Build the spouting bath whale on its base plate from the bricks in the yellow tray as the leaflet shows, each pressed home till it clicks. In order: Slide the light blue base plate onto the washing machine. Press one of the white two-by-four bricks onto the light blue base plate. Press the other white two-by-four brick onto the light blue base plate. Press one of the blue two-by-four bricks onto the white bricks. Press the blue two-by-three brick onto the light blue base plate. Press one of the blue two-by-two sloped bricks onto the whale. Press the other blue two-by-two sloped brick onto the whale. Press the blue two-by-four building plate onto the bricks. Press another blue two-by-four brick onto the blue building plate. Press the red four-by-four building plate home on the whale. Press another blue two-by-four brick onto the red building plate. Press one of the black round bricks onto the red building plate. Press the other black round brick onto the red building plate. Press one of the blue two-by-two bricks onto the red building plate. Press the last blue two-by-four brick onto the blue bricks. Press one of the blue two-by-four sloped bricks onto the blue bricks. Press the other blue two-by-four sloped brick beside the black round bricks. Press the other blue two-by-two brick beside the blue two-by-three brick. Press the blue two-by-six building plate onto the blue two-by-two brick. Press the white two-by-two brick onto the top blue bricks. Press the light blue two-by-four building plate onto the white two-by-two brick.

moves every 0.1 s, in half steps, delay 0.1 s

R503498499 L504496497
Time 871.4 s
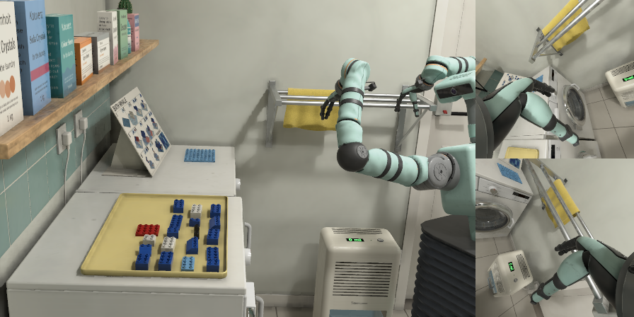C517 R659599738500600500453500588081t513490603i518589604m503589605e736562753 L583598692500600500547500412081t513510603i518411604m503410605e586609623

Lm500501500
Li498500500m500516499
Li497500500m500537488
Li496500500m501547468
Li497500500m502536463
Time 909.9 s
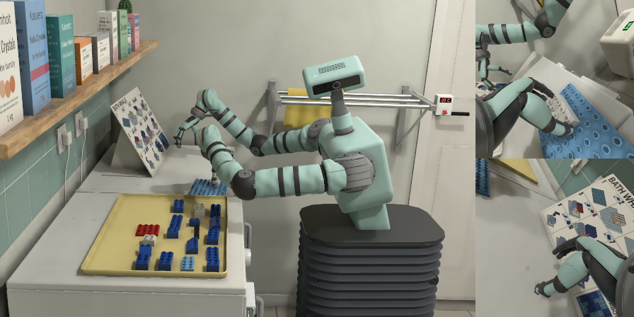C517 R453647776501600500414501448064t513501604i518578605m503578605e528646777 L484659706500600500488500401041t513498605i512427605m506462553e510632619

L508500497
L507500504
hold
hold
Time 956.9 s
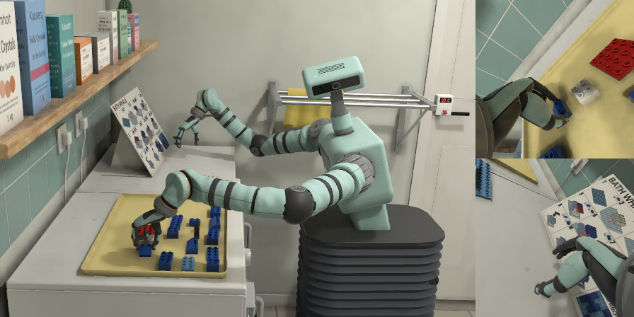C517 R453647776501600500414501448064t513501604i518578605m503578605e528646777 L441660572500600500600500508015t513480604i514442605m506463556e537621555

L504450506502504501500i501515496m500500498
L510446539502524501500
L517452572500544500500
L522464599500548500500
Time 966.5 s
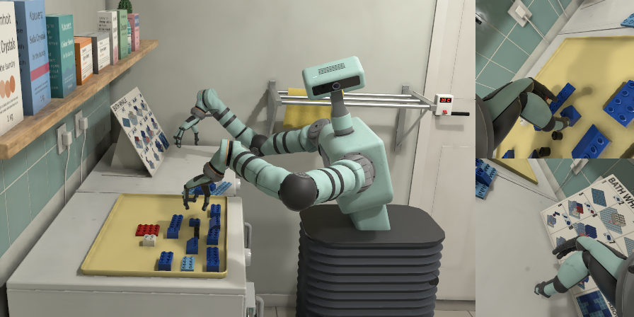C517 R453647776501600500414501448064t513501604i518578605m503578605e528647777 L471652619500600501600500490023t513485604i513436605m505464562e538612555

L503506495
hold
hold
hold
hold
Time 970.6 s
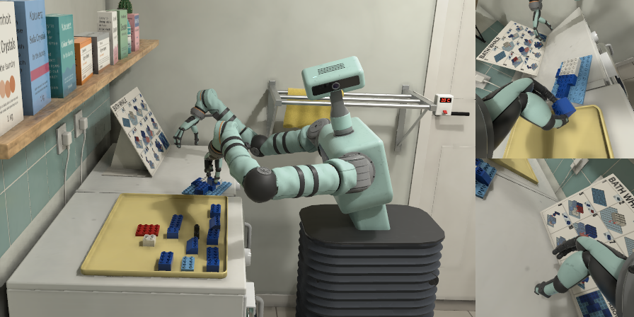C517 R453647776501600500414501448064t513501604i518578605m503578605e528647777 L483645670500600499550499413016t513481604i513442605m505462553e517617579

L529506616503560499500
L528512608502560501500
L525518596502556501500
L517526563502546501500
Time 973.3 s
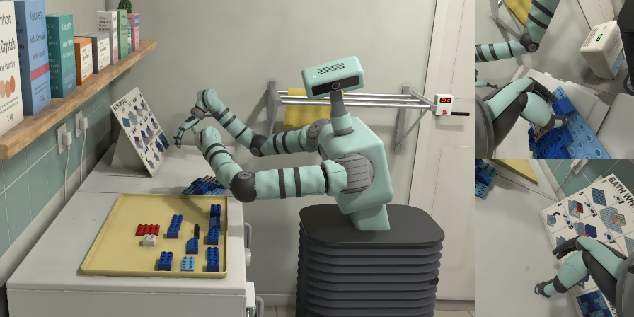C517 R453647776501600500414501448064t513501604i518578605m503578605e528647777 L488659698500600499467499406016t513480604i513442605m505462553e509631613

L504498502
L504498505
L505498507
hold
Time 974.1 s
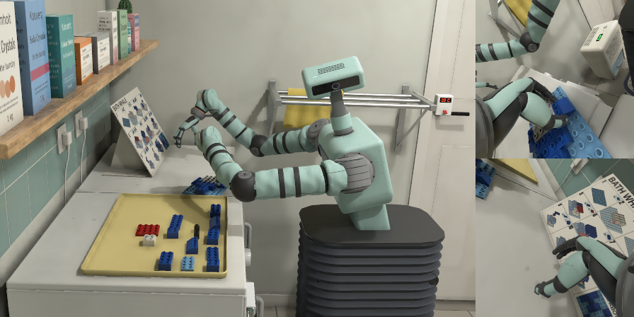C517 R453647776501600500414501448064t513501604i518578605m503578605e528647777 L489659699500600499467499406016t513481604i513442605m505462553e509631615

L504512497t503464484i506534484
L504514497i506534483
L501512498t505463483
Li506535483m500500499
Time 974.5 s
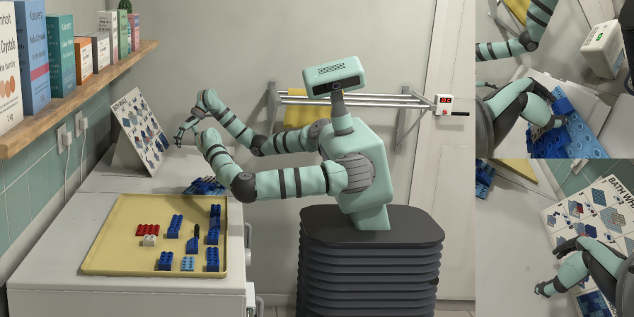C517 R453647776501600500414501448064t513501604i518578605m503578605e528647777 L489660699500600500467500405015t512480604i512443605m505462553e509632614

hold
hold
L503502499
L503496499t503472489i504527489
L503496499t501490498i501510498
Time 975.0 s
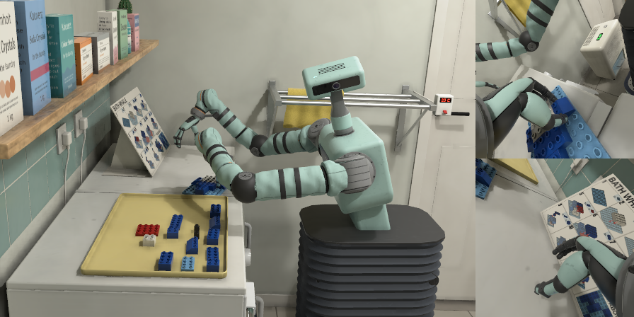C517 R453648776501600500414501448064t513501604i518578605m503578605e528647777 L488660699500600499467499405015t513480604i513442605m505463552e509632615

Lt500501500i500499500
Lt500501500i501499500
Lt500501500i501498500
Lt500501500i501498500
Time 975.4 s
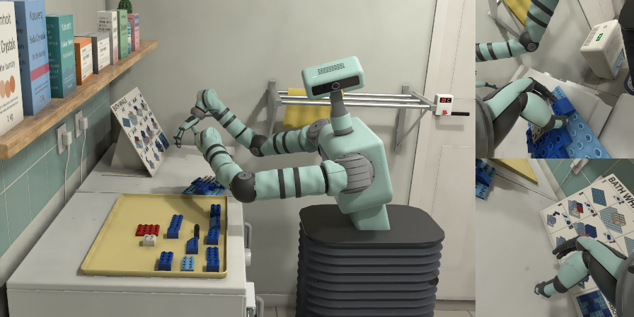C517 R453647776501600500414501448064t513501604i518578605m503578605e528647777 L489660699500600499467499406019t513482604i513439605m505463552e509632615

Lt500503500i500497500
Lt500503499
Li500499500m500500501
Lt500502500m500501505
L502492496t500500501m500502506
L502470496i499500500m500501506
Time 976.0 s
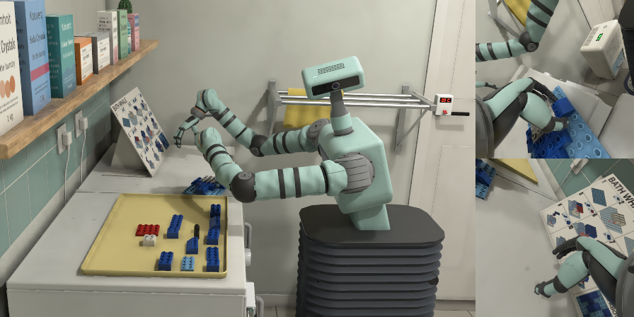C517 R453647776501600500414501448064t513501604i518578605m503578605e528647777 L489660699500600499467499406023t512485604i513437605m505463554e509632614

L502448492500496500500t500497500i499502500m500500506
L502446461500472500500t500492500i499504500
L501458422500450500500t500495500i500505500
L499472392503444499500t500496500i500505500
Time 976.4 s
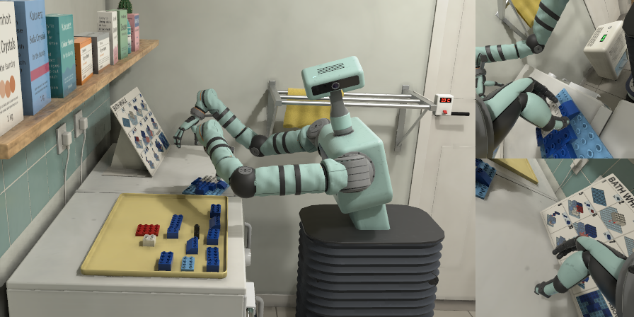C517 R453648776501600500414500448064t513501604i518578605m503578605e528647777 L488652696500600499476499403019t512483604i513439605m505464561e509627610

L498480376501444498500t500496500i500505500
L499486369498446499500i500505500
L499490369498450499500t500496500
L499492369499452497500t501492498i501509498m500500499
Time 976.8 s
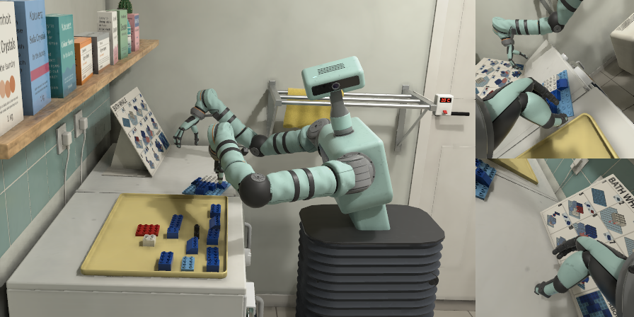C517 R453647776501600500414501448064t513501604i518578605m503578605e528647777 L488647670499600500519500402011t512478604i513444605m505464562e516622581

L499494369501452498500t500499500i500501500m500499500
L498496367498452499500
L498496367498452499500t500502501m500500501
L499498369498452499500
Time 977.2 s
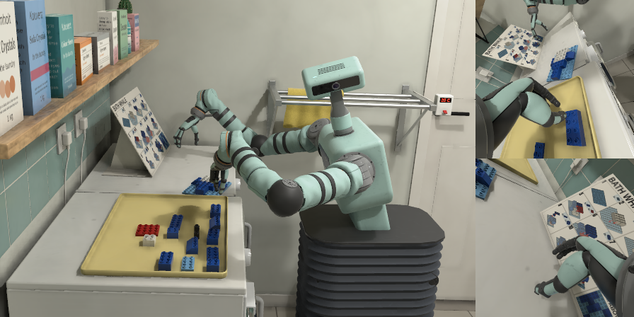C517 R453647776501600500414501448064t513501604i518578605m503578605e528647777 L487646641500600500553500415006t513474604i513448605m505463562e534617558

L499500369498452499500
L497500368498452499500
L497502368498452499500
L498504371498450499500
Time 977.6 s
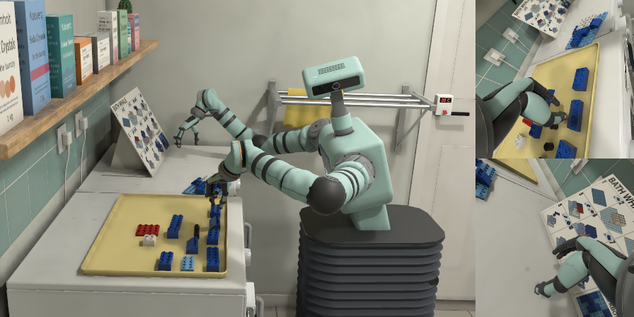C517 R453647776501600500414501448064t513501604i518578605m503578605e528647777 L487647613500600500580500440007t513475605i513447605m505464563e556609545

L498506371498448499500
L500508372500446500500
L500512381499444502500
L501522415497452501500
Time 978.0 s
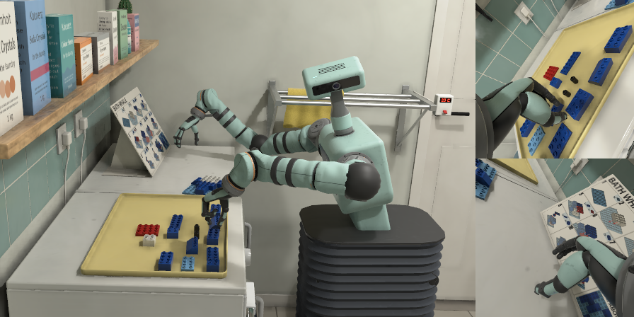C517 R453647776501600500414501448064t513501604i518578605m503578605e528647777 L486649584500600501597500476007t513475605i513447605m505464563e574599543

L501530449498462499500
L500518478498478499500
L501504494
hold
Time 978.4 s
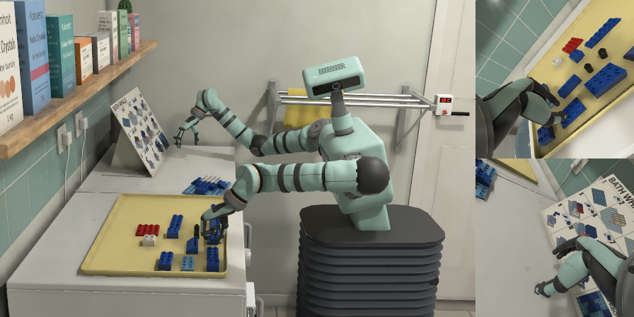C517 R453647776501600500414501448064t513501604i518578605m503578605e528647777 L486654571500600500600500504007t513475605i513447605m505464563e577596543

hold
hold
hold
L501498503
L503498504
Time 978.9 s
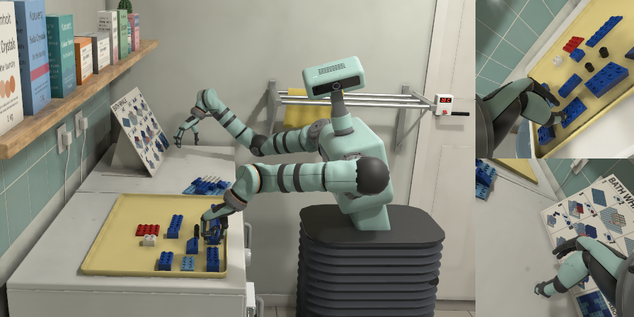C517 R453647776501600500414501448064t513501604i518578605m503578605e528646777 L486654571500600500600500504007t513475605i513447605m505464563e577596543

hold
hold
hold
L502512501
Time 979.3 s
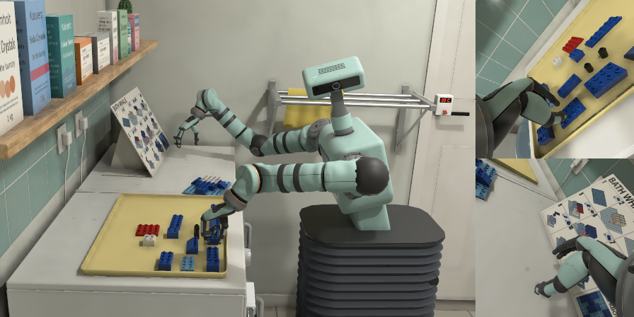C517 R453647776501600500414501448064t513501604i518578605m503578605e528647777 L486654571500600500600500504007t513475605i513447605m505464563e577597543

L500524500502502501500
L500524500
L502520501
L504512502
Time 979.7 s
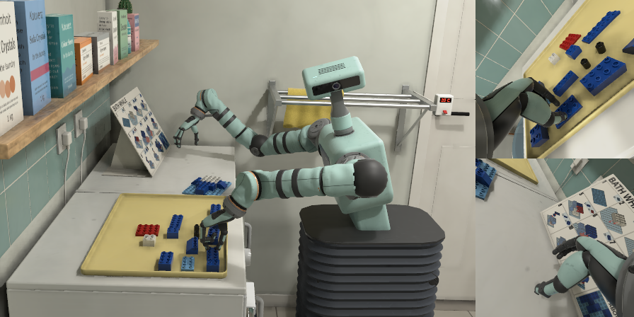C517 R453647776501600500414501448064t513501604i518578605m503578605e528647777 L486659571500600500600500503007t513475605i513447605m505464563e576598543

L502504501
L496500495
L489498490
L486498488i500499500
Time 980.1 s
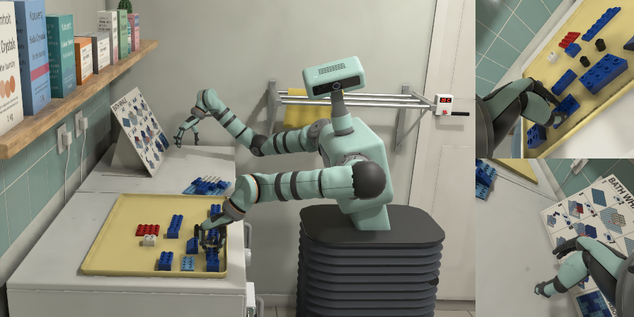C517 R453647776501600500414501448064t513501604i518578605m503578605e528646777 L485660571500600500600500503007t513475605i513447605m505464563e575599543

L484498487
L484498487
L488498489
L494496495
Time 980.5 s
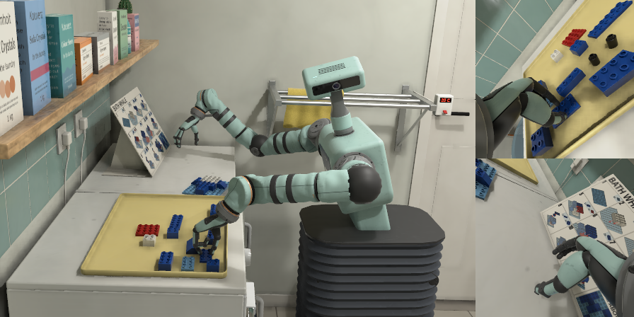C517 R453647776501600500414501448064t513501604i518578605m503578605e528647777 L481661568500600501600500503008t513475605i513446605m505464563e573601542

L499494497t500502500i500497500
L503486499499500502500t500503500
L503474499
L502468501t500501500
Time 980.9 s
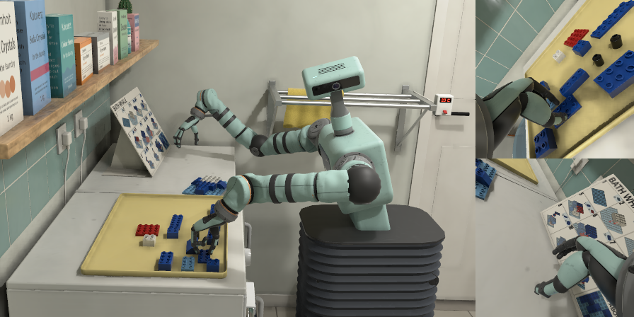C517 R453647776501600500414501448064t513501604i518578605m503578605e528647777 L480659567500600500600500503011t513477605i513444605m505464563e573602542

L502468501
L502480501
hold
hold
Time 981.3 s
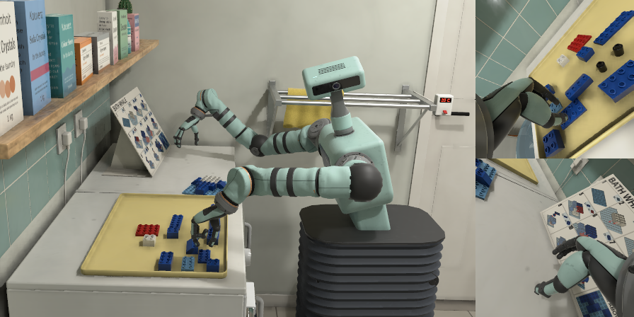C517 R453647776501600500414501448064t513501604i518578605m503578605e528646777 L480654567500600500600500503011t513478605i513444605m505464563e573600543

hold
Lt499503501i499495501
Lt500513502i499485502
Lt500524500i500476500
Lt500528498i500474498
Lt500522497i501481497
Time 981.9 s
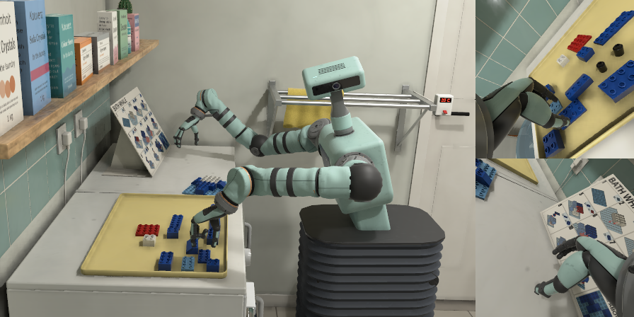C517 R453647776501600500414501448064t513501604i518578605m503578605e528647777 L480654567500600500600500503029t513489606i512430607m505464563e573600543

hold
hold
hold
L504504502500502500500t500498501i499503501
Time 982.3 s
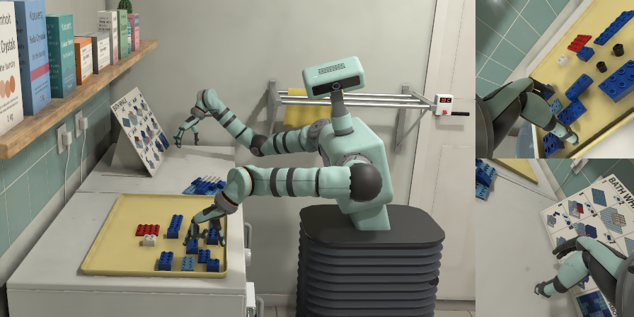C517 R453647776501600500414501448064t513501604i518578605m503578605e528647777 L480654567500600500600500503060t512510603i513412604m505464563e573600543

L504510502500504500500t500492501i499508500
L504506500500504500500t500489497i499512494
Lt500489494i500512490
Li501511487
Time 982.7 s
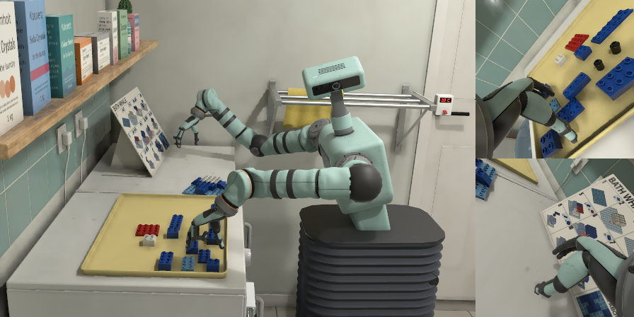C517 R453647776501600500414501448064t513501604i518578605m503578605e528647777 L480656567500600500600500501050t512505604i512421604m505464563e573600543

Lt501497494i501508491
Lt497502492i500503496
Li500502499
Lt499501488
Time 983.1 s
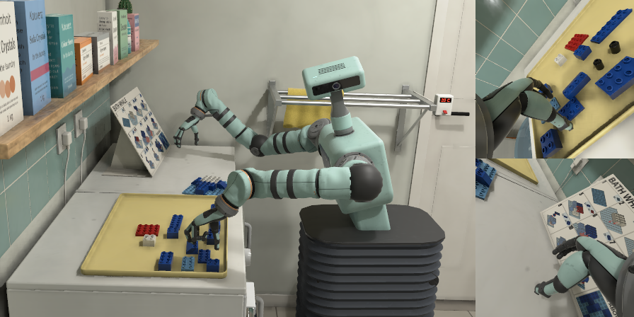C517 R453647776501600500414501448064t513501604i518578605m503578605e528647777 L480656567500600500600500501031t514492604i513433592m505464563e573600543

Lt499499493
Lt500497495
L502500501t500496497
L502514501t500498500i500502500
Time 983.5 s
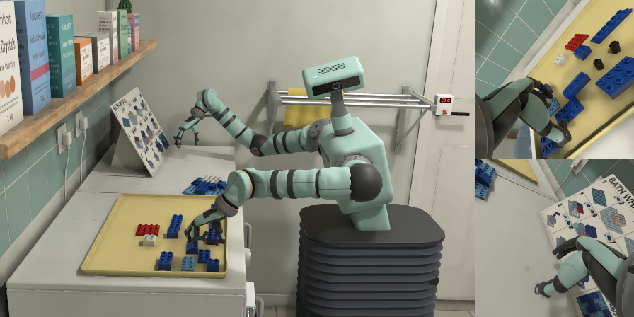C517 R453647776501600500414501448064t513501604i518578605m503578605e528647777 L480656567500600500600500501031t513492592i513433592m505464563e573600543

L502530501t500499500i500500499
L502534501t500498500i500499500
L502530501i500499500
L503522499
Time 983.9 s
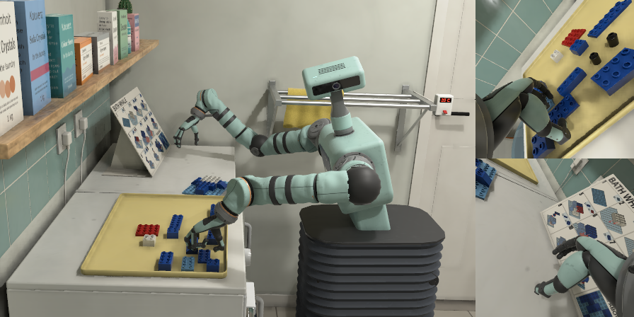C517 R453647776501600500414501448064t513501604i518578605m503578605e528647777 L480662567500600500600500501028t513489591i513434591m505464563e572602542

L502512501t500497499i500502500
L502504501t501492499i501508500
Lt501488500i501512500
Lt501490500
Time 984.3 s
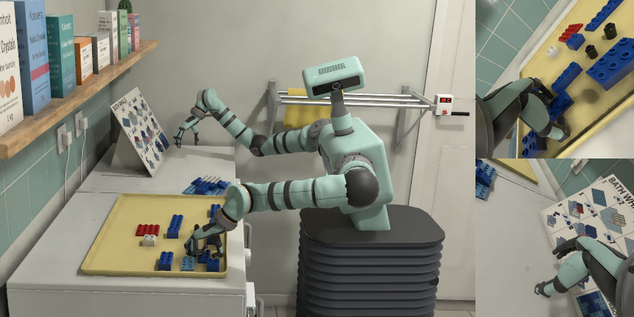C517 R453647776501600500414501448064t513501604i518578605m503578605e528646777 L480666567500600500600500501023t513485590i513436591m505464563e572604542

Lt501496500i500500501
Lt500503499i501502498m500500499
Lt500500498i501505497m500500497
Lt499498498i501508496
